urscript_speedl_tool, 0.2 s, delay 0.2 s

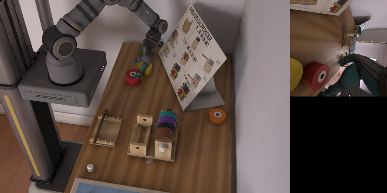R -41 956 1143, -67 75 -3, 13 7 -99, 81, tips 12 -8 104, 18 86 105, 4 87 105. Base. Camera 1024, 0 70 71, 100 0 0

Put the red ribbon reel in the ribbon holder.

speedl(in_tool([0.000, -0.004, 0.002, -0.02, -0.03, -0.01]), a=5)
rq_move(0)
set_thumb([0.000, 0.000, 0.000])
set_index([0.000, 0.000, 0.000])
set_middle([0.000, 0.000, 0.000])
set_base([0.000, 0.000, 0.00])
